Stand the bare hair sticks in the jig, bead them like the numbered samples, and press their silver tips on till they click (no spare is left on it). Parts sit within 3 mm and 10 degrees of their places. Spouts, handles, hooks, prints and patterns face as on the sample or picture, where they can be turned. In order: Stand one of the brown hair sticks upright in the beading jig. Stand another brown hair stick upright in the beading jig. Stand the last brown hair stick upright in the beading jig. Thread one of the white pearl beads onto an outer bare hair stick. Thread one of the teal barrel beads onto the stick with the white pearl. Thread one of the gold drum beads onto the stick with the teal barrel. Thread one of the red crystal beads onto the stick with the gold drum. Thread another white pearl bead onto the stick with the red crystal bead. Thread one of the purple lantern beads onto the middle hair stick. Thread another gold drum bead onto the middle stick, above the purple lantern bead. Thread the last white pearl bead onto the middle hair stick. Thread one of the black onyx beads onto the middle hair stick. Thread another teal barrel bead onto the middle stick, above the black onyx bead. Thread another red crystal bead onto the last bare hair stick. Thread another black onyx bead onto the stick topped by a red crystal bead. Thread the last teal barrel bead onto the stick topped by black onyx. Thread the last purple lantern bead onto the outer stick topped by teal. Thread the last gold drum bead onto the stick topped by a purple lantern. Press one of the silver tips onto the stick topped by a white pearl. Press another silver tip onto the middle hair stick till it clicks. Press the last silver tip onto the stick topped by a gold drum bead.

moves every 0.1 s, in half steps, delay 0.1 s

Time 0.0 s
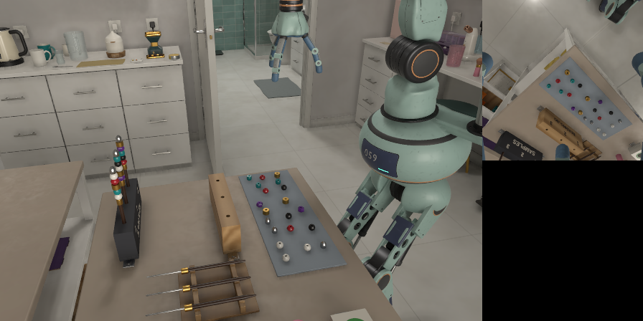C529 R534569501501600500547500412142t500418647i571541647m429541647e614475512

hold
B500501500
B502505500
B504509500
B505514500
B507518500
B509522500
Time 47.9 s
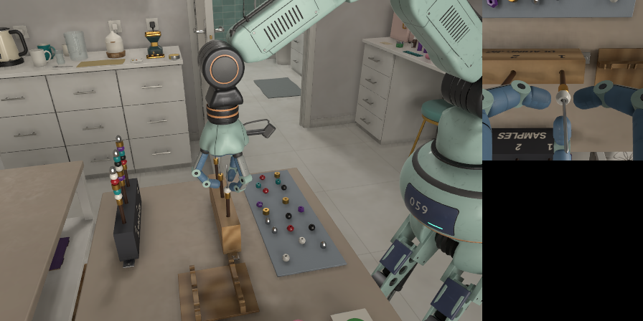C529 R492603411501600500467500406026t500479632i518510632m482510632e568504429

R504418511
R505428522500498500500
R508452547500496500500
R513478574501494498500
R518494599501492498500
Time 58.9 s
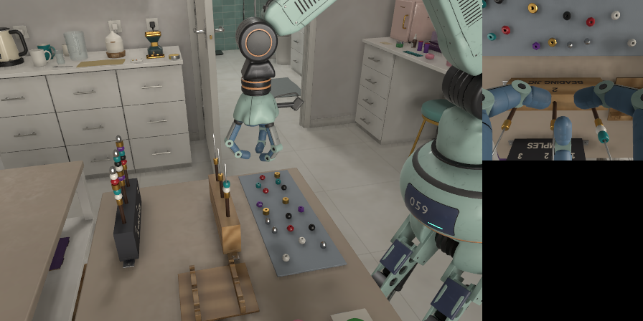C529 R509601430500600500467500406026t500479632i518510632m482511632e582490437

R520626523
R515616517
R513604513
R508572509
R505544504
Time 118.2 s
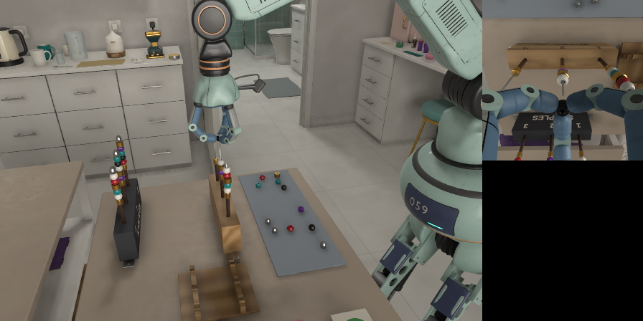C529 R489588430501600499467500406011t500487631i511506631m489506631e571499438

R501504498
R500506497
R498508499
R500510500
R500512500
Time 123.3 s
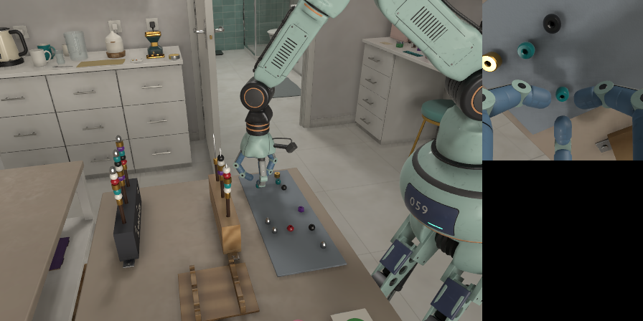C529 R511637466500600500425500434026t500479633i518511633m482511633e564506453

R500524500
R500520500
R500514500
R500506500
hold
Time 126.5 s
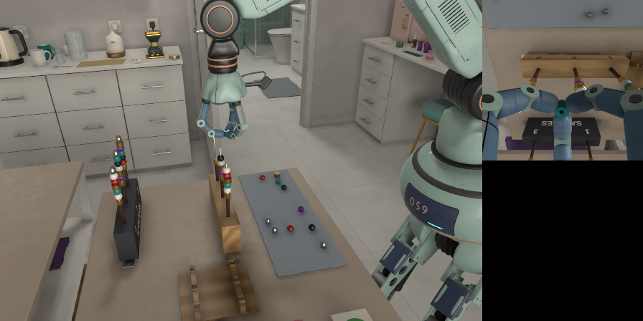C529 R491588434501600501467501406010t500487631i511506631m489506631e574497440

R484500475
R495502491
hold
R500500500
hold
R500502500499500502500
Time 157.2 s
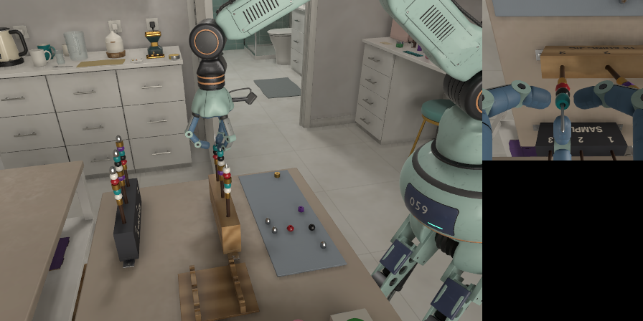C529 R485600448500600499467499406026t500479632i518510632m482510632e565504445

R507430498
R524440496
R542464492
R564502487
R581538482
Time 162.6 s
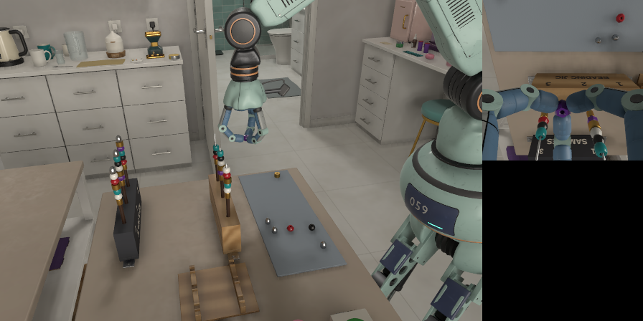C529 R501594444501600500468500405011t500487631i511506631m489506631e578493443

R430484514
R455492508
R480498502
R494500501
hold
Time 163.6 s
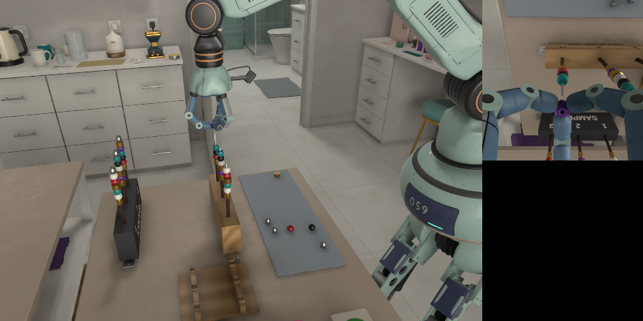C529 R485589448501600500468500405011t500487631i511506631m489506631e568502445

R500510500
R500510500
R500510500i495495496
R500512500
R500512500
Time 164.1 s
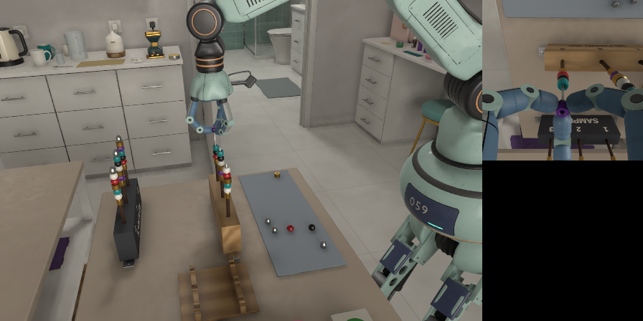C529 R485592448501600500468500405011t500487631i512506631m489506631e567502445

R500510500
R500510500
R500510500
R500510500
R500510500
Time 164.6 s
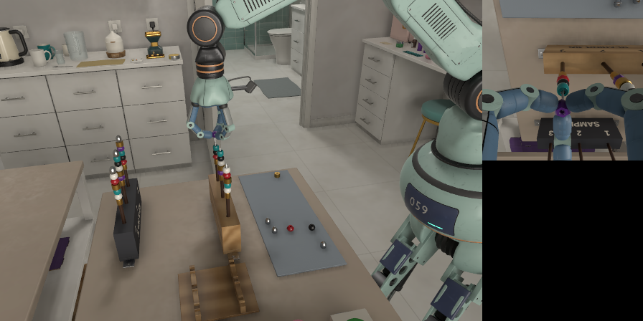C529 R485595448501600500468500405011t500486632i512506631m489506631e566503445

R501512498
R501512498
R500510500
R500510500
R500512500
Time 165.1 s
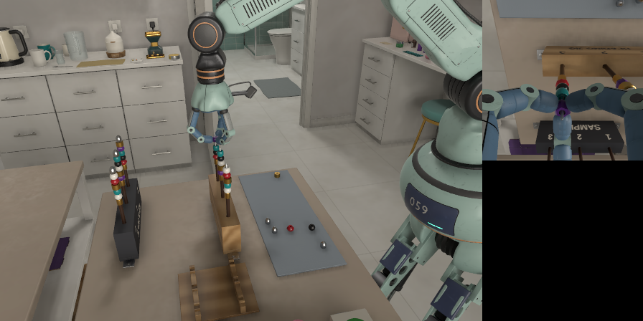C529 R485598448501600500468500405011t500486632i512506631m489506631e566504445

R500512500
hold
hold
Ri494497496m505497497
R500500500t500502499i497498499m502498499
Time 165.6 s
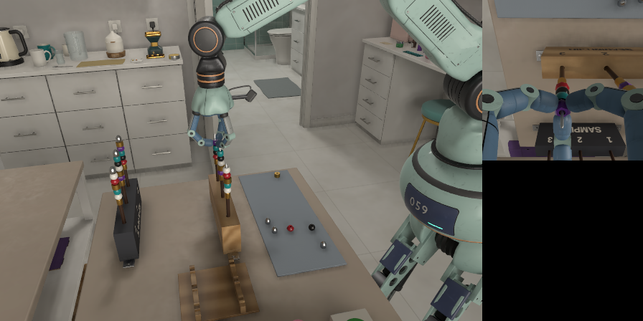C529 R485600448501600500468500405011t500486632i512506631m489506631e565504445

R500502500t500499500i501500500m500501500
R500504500t500497500i502501500m498501500
Rt500496500i504502500m497502500
R500498500t500494500i505503500m495503500
R500494500i504503501
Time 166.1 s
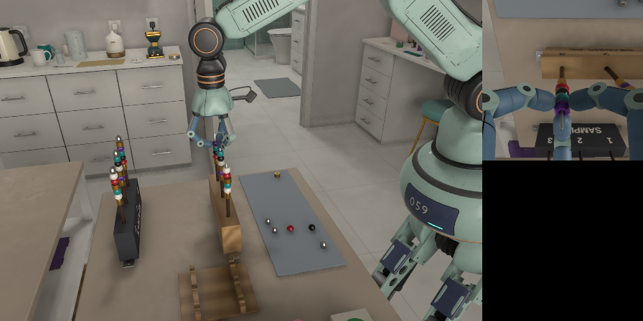C529 R485600448501600500468500405017t500483632i515507632m486508632e565504445

R500484500m497502501
R500470500t500499501
R503450502i501501500
R508438506m499501500
R522450517
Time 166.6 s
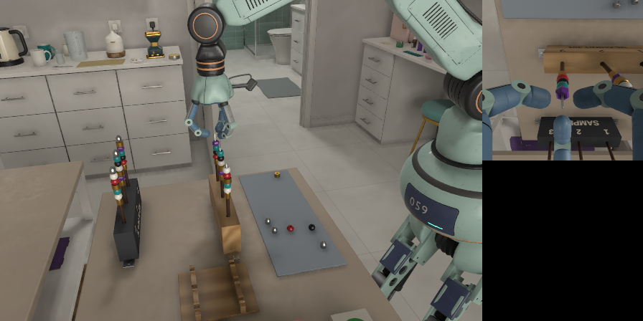C529 R486591448501600500468500405026t500479633i518510632m483510632e567502445

R538476530
R553514542
R564546551500500500500
R566570555
R566584555502500501500
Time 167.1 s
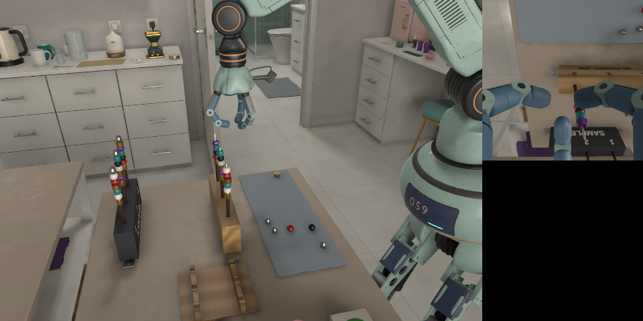C529 R499593458500600499468500405027t500479633i518510632m482511632e576494447

R567594554
R567594554
R566594552500502500500
R564596551
R553592542
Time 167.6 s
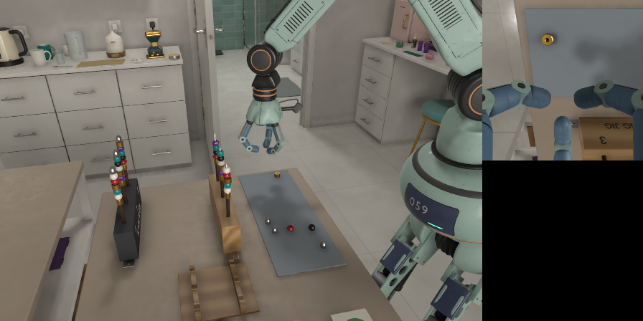C529 R517619473500600499467499406027t500479633i518510632m482511632e576494453

R542584534
R525562520
R509540507
R502518501
R500506500
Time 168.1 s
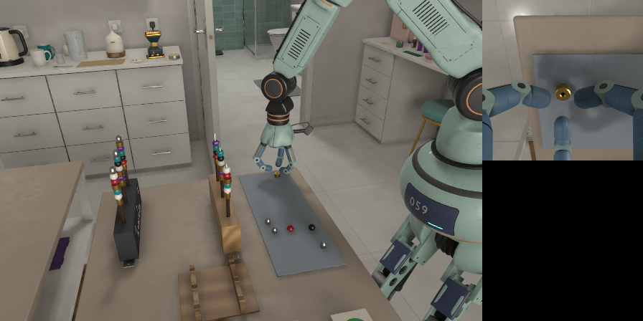C529 R525636479500600500467500406027t500479633i518510632m482511632e569501459

hold
hold
R501510498
R503522500501500498500
R502524501
R500520500
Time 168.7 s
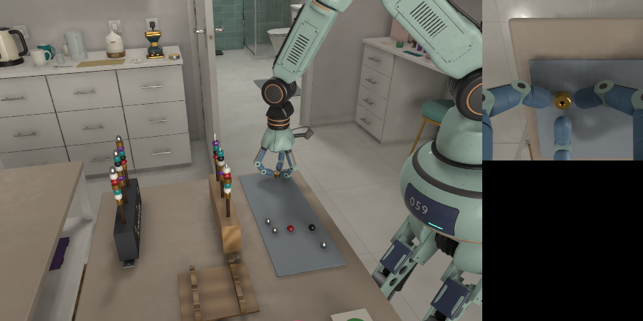C529 R526640479501600500467500406027t500479633i518510632m482511632e568502460

R500514500
R500506500
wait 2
R500502500t500505500i496498500m504498500
hold
Rt500505500i496498500m504498500
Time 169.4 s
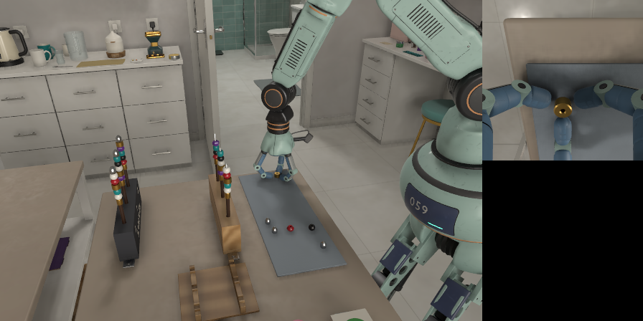C529 R526642479501600500467501406025t500480632i518510632m482510632e566504460

Rt500504500i496498500m504498500
Rt500503500i496498500m504498500
Rt500503500i496498500m504498500
Rt500500499i499499499m501499499
Rt500502498i496498497m504497497
Rt500504497i493496495m507496495
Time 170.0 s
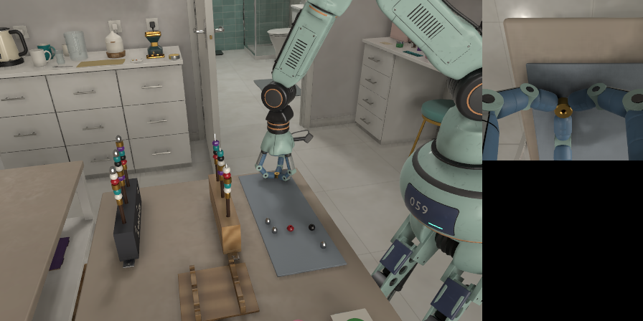C529 R526642479501600500467500406014t500486633i513507633m487508633e566504460

R500502500t500505497i493496495m507496495
R500496500
R498486499
R495468496
R489450491
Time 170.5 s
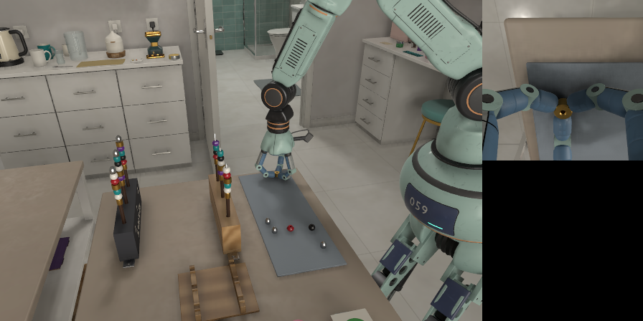C529 R526641479501600500467500406012t500486632i512507631m488507631e566504460

R477432481
R462416470
R452404461
R447398458
R442398457498500499500
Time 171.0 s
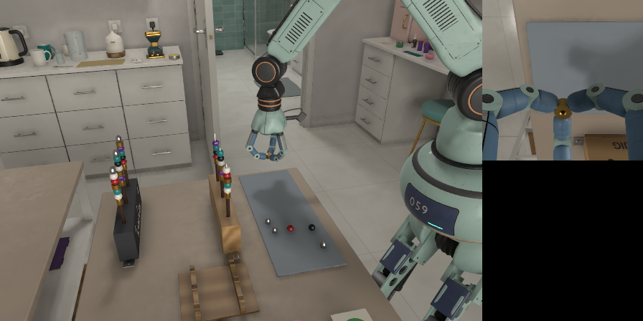C529 R518621473500600501467501406012t500486632i512507631m488507631e575495454

R441400453
R433408446
R425420440
R423438439
R424456442
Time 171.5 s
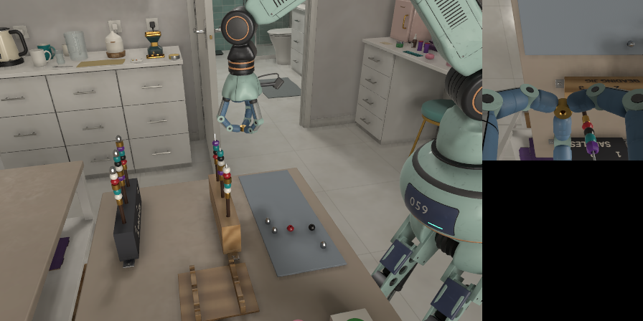C529 R500595459501600500467501406012t500486632i512507631m488507631e577494448

R436472452
R458486466
R477496481
R491500493
hold
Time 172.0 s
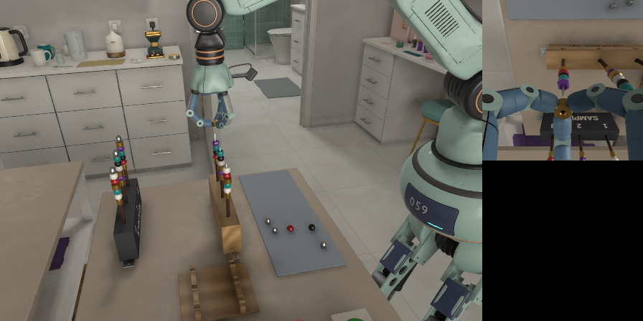C529 R485587448501600500467501406012t500486632i512507631m488507631e568501445

R500500500499500502500
hold
hold
R502502501
R500504503
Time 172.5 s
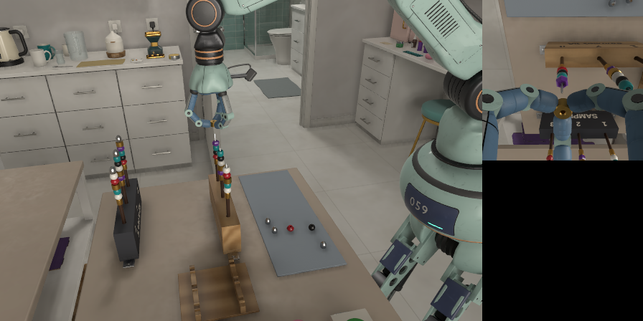C529 R485587448501600500467500406012t500486632i512507631m488507631e568501445

R500508503
R500510500
R500510500
R500512500
R500512500
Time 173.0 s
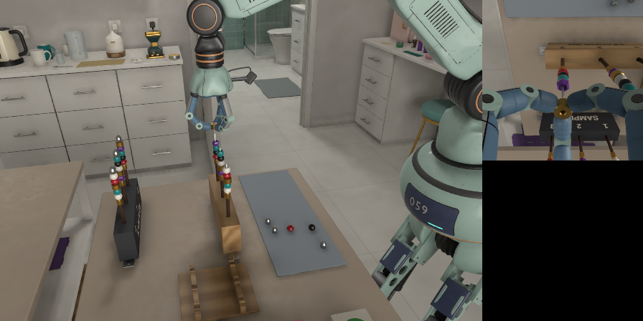C529 R485589448501600500467500406012t500486632i512507631m488507631e568501445

R500512500
R500512500
R500512500
R500510500
R500508500
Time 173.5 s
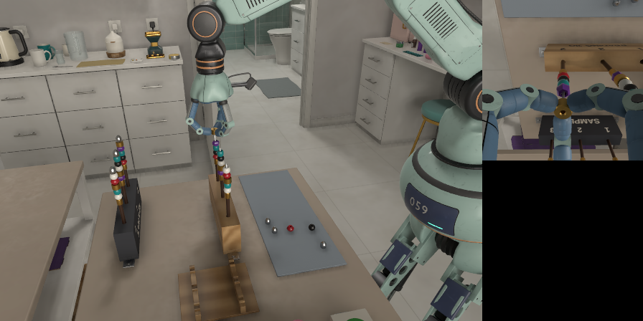C529 R485593448501600500467500406012t500486632i512507631m488507631e567502445

R500508500
R501508498
R501506498
R500504500
R500506500
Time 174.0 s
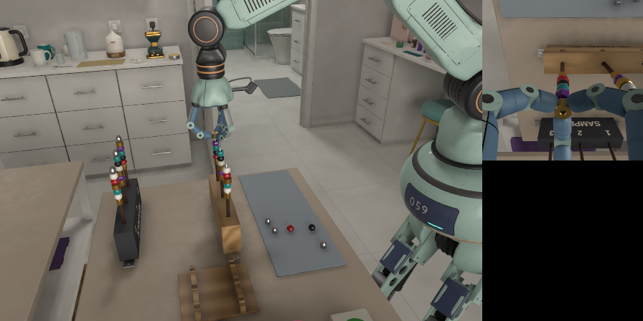C529 R485595448501600500467500406012t500486632i512507631m488507631e567503445

R500506500
R500506500
R500504500
hold
hold
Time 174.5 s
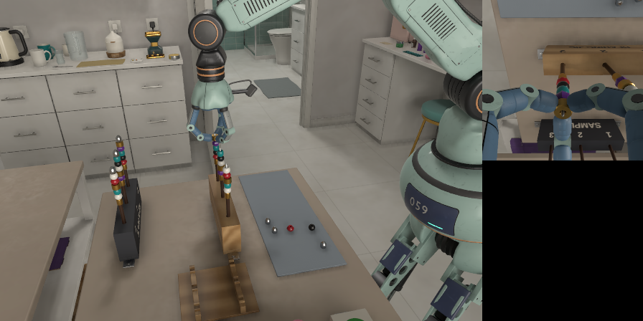C529 R485596448501600500467500406012t500486632i512507631m488507631e566503445

R500502500t500503498i496497497m504498497
Rt500501500i499499500m501500500
R500504500t500498500i501501500m499501500
Rt500496500i503502500m497502500
R500498500t500495500i504503500m496502500
R500494500i503502500
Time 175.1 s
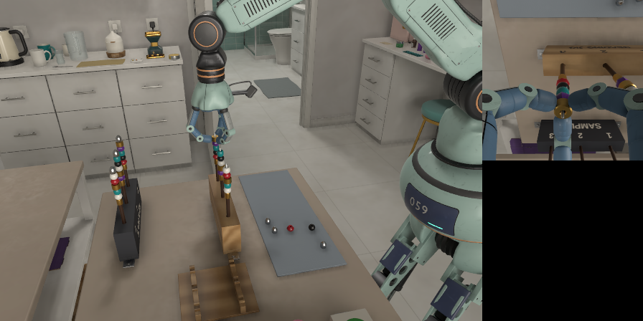C529 R485597448501600500467500406016t500484632i514507632m486508632e566503445

R502484497t500497500i502502500m497501500
R510474490i502501500m498501500
R534474471i501501501
R558482449t500499501i501501501m499501501
R579488430
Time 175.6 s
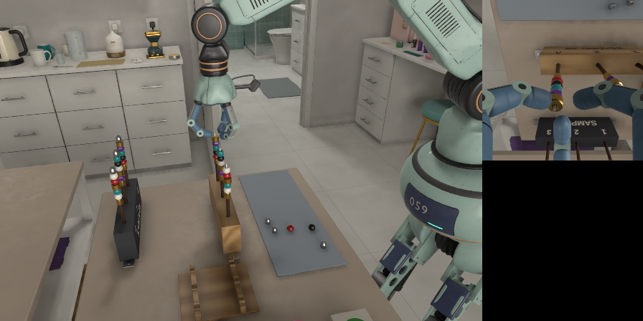C529 R488592445501600500467500406025t500480632i517510632m482510632e570500443

R592498417
R592514417
R585530425
R565556441
R546584458
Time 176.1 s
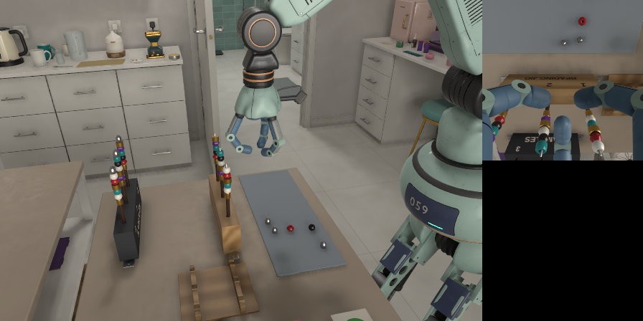C529 R512594424500600500467500406026t500479633i518510633m482510633e586488436

R523610477
R507622491
R501622498500498500500
R500612500
R502582501
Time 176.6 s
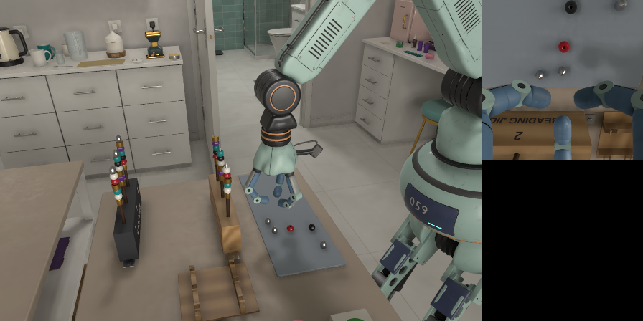C529 R518623418501600500468501405026t500479633i518511633m482510633e576497431

R500548500
R500520500
hold
hold
R500500500
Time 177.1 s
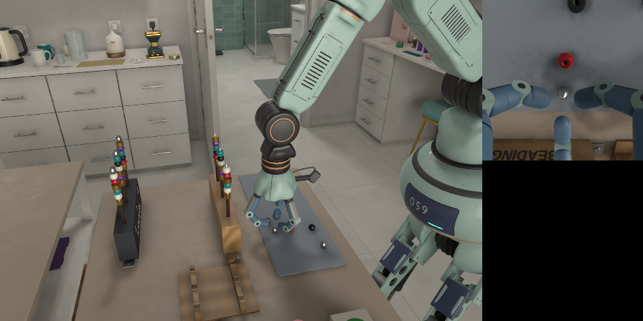C529 R518636418500600500468500405026t500479633i518511633m482510633e569503429

hold
R500506500
R503518500
R503524500498500499500
R500524500
R499518502
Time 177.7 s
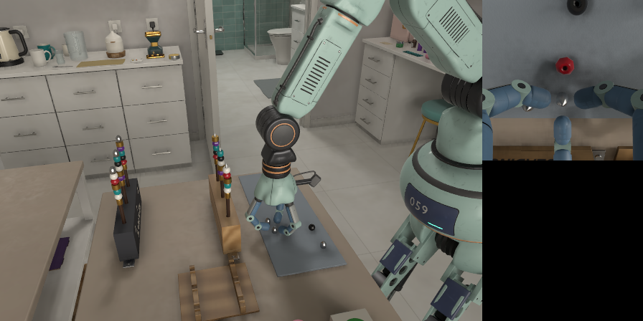C529 R519639418501600500468500405026t500479633i518511633m482510633e567505429

R500510500
hold
R500502500
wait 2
Rt500505500i496497500m504498500
hold
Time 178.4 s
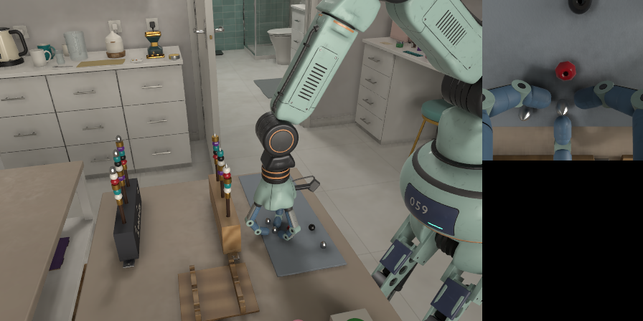C529 R518642418501600500468500405026t500479633i518511633m482510633e566507428

Rt500505500i496497500m504497500
Rt500504500i495498500m504497500
Rt500504500i495498500m504497500
Rt500504500i495498500m505498500
Rt500504500i495497500m505498500
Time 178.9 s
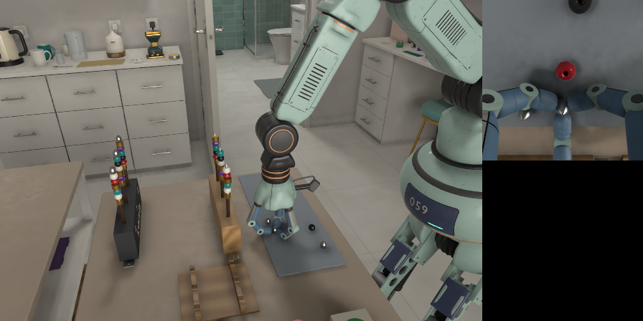C529 R518642418501600500468500405012t500486633i512507633m488507633e566507428

Rt500501499i497498498m503499498
Rt500503497i495496495m506497495
Rt500505495i492495492m508495492
R500498500i492496494m508496494
R500488500i493497495m507496495
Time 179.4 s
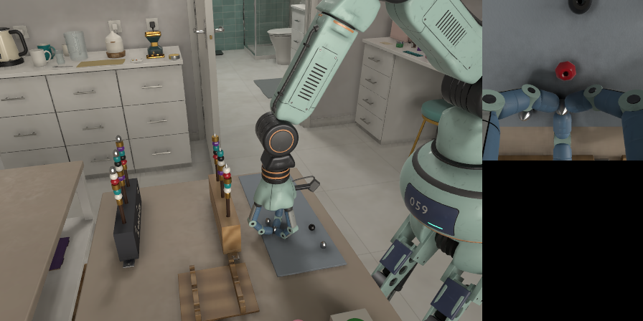C529 R518642418501600500468500405008t500487632i510505632m489506632e566507428

R500476500
R498454499
R496430499i493496495
R494404498
R490384497
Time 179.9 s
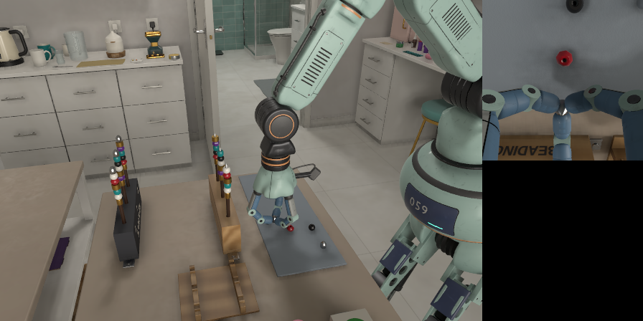C529 R518632418501600500468500405008t500488632i510506632m489505632e571501430

R485374496
R477376494500502500500
R456388488
R437406483
R419432479503500500500
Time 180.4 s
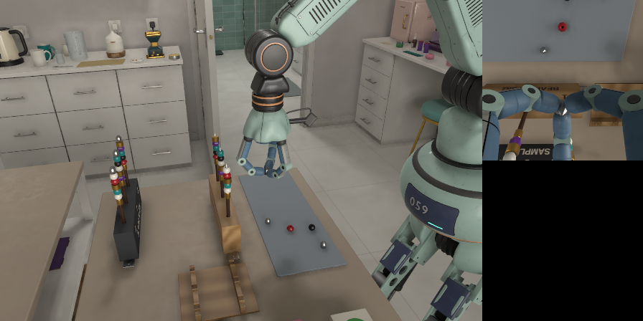C529 R512599416500600499467499406008t500488632i510506632m489505632e584490433

R413454477
R428476481500500500500
R453490488
R478498495
R494500498
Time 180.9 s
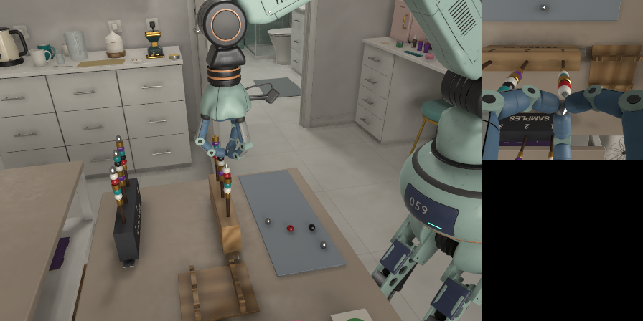C529 R493587411501600500467501406008t500488632i510506632m489505632e574498431

hold
hold
R501508498
R504516495
R502518497
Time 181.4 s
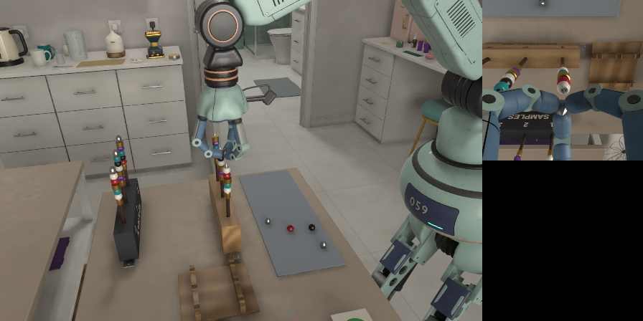C529 R492588411500600500467500406008t500488632i510506632m489505632e573499430

R500514497
R498512499
R500510500
R502508501
R500508500
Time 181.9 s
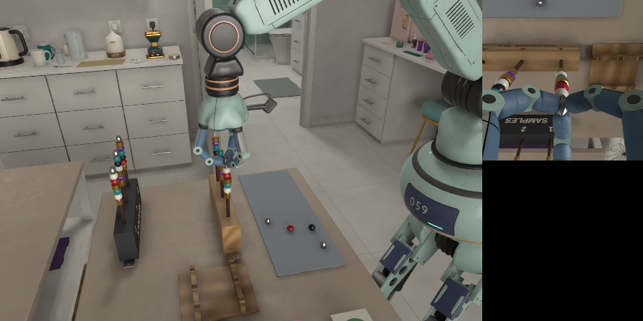C529 R493592410500600500467500406008t500488632i510506632m489505632e572500430

R500506500
R500506500
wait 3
Rt500508495i488494491m512493491
R499502502t500513491i482490484m518490484
R498502503t500514490i481489483m519489483
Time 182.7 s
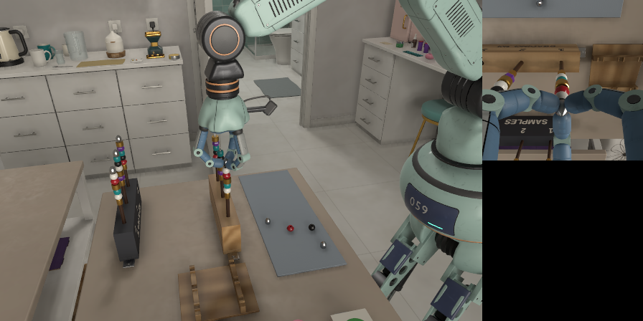C529 R493593410500600500467500406008t500488631i510506632m489505632e572500430

R498504503
hold
R499508502
R500512500
R500512500
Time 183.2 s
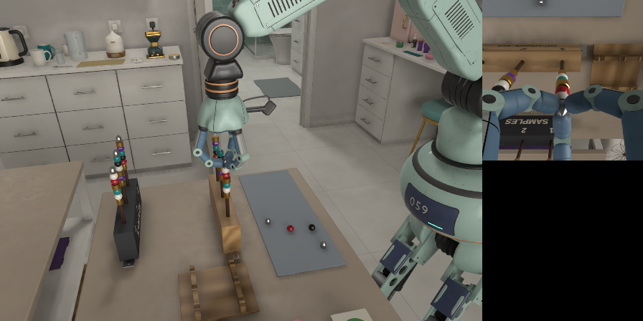C529 R492593411500600500467500406008t500488631i510506632m489505632e572500430

R500514500
R500514500
R500518500
R500522500
R498500499500500500500
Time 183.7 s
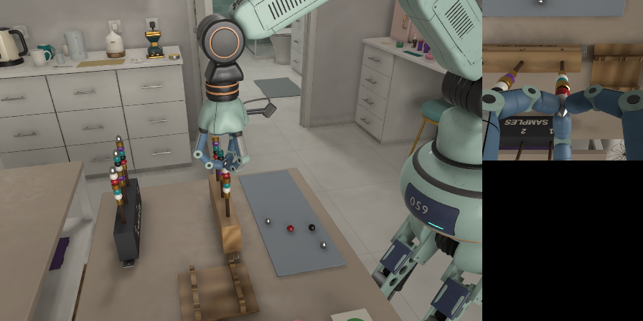C529 R492594411500600500467500406007t500488631i509506631m490505631e571501430

hold
hold
hold
hold
hold
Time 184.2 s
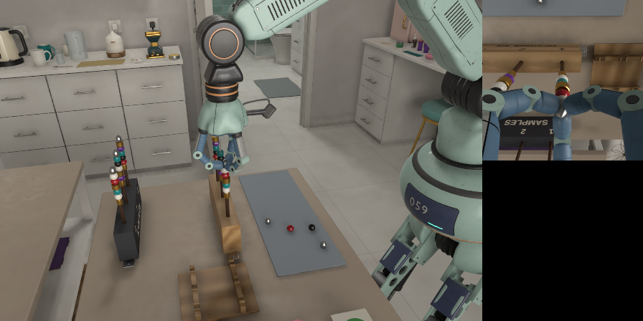C529 R492594411500600500467500406006t500488631i509505630m490505630e571501430

hold
hold
Rt500510493i486492489m514492489
Rt500504498i495497497m506497497
R502500501t500499500i501500500m499500500
Rt500497500i502501500m498501500
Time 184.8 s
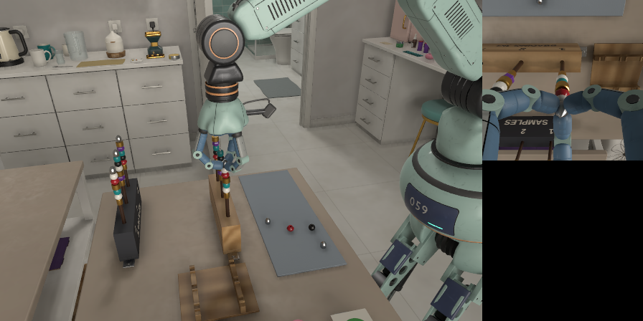C529 R492594411500600500467500406008t500487632i510505631m490506631e571501430

Rt500495499i503502499m496502499
Rt500492500i507505500m493504500
Rt500494501i508505501m494504501
Ri505503502
Rm499501501
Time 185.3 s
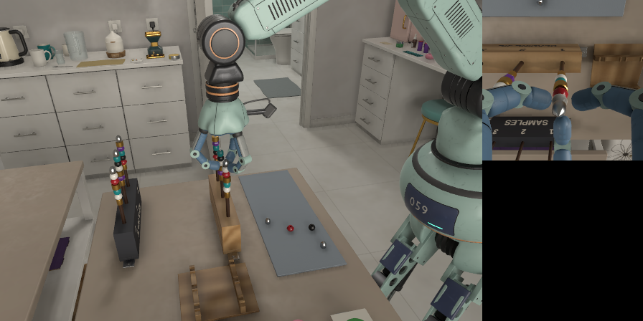C529 R492594411500600500467500406025t500479632i517510631m483510631e572500430

hold
Rm500500501
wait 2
R494498501
R489498501
R489500501
R490500500
